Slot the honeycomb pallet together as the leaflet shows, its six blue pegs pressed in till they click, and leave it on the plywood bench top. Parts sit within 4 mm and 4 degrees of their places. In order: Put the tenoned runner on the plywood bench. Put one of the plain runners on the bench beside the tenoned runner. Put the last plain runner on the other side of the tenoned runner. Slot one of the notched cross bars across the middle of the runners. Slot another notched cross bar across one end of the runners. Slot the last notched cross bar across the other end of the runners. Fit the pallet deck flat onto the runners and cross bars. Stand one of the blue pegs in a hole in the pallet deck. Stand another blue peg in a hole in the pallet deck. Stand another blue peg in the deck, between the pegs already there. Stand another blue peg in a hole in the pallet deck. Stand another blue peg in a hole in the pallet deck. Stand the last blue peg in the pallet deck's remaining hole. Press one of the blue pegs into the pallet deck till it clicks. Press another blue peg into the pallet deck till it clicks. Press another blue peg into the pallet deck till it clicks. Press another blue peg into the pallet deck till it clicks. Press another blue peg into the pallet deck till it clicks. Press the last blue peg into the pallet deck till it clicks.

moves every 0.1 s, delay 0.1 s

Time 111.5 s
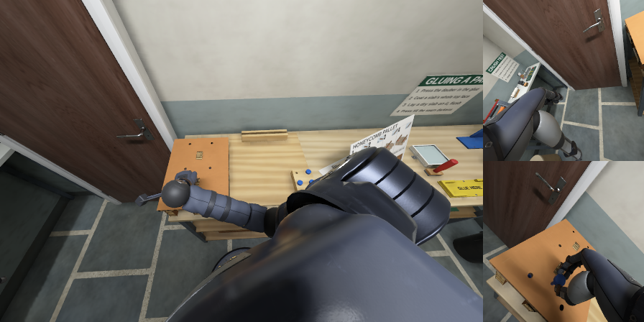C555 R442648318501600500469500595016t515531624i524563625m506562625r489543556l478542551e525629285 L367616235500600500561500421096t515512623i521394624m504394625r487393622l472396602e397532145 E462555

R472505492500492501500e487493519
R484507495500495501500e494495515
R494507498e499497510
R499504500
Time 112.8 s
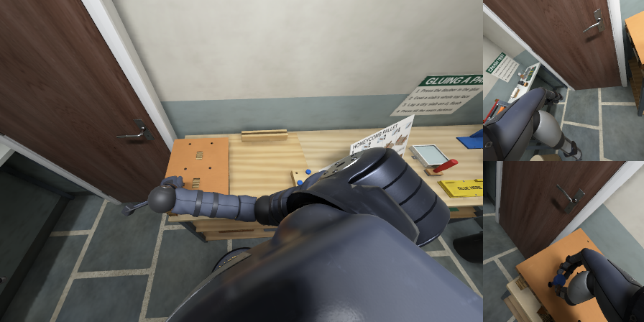C555 R434654315500600500461500592016t515531624i525563625m506562625r489543556l478542551e522627291 L367616235500600500561500421096t515512623i521394624m504394625r487393622l472396602e397532145 E462555

R501515500
R500512500
R500509500
R501508499
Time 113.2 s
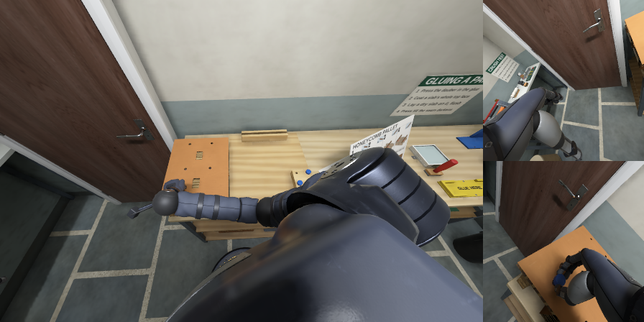C555 R434659316500600501461499592016t515531624i525563625m506562625r489543556l478542551e523627291 L367616235500600500561500421096t515512623i521394624m504394625r487393622l472396602e397532145 E462555

hold
hold
hold
Rt501511497i498494498m500494498
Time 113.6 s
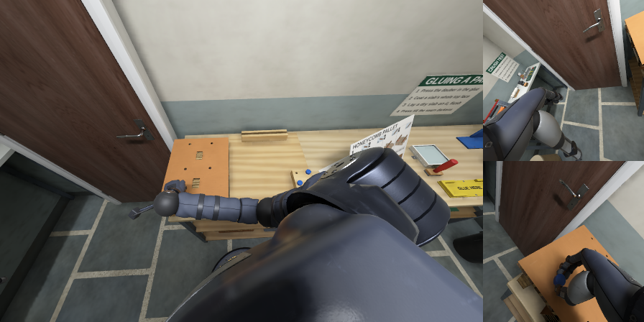C555 R434660315500600501461499592016t515531624i525563625m506562625r489543556l478542551e524627291 L367616235500600500561500421096t515512623i521394624m504394625r487393622l472396602e397532145 E462555

Rt500499500i500499500m500499500
Rt500499500i500501500m500502500
Rt500498500i500503500m500503500
Rt500497500i500504500m500504500
